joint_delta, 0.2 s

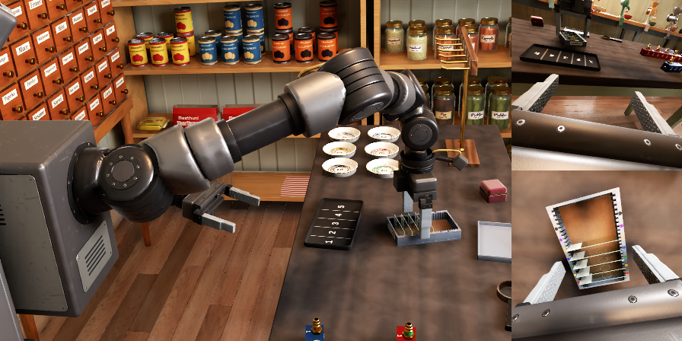R joints -48 118 13 70 -59 30 168, 433 -705 34, 0 0 -100, -96 -27 0, 102. L joints 72 -12 -104 69 0 20 -109, 416 -337 48, -26 -95 -18, -97 26 0, 110. Torso joints 632. Camera -786 -654 745, 88 20 -43, 19 -98 -8

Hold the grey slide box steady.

R474495510500519492509500 L499500500500501501499500
